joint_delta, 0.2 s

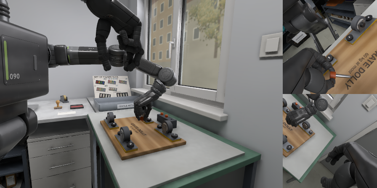R joints -23 133 42 121 112 -43 24, 417 -159 347, 0 0 -100, 82 58 0, 37, tips 15 21 124, 24 72 125, 6 73 125, -10 40 66, -22 39 59. L joints 98 18 -119 59 131 -100 -136, 476 166 116, -1 9 -100, 99 14 0, 2, tips 11 -35 123, 20 -59 125, 7 -45 62, -10 -43 56, -22 -42 50. Torso joints 275. Base. Camera 467 -503 335, 1 99 -15, 100 0 2

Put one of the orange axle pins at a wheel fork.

R501500501500501499499499t500500500i500500500m500499500r500500500l500500500 L496408455456415449401498t510478491i499523489m500500500r500500500l500500500 B500500500
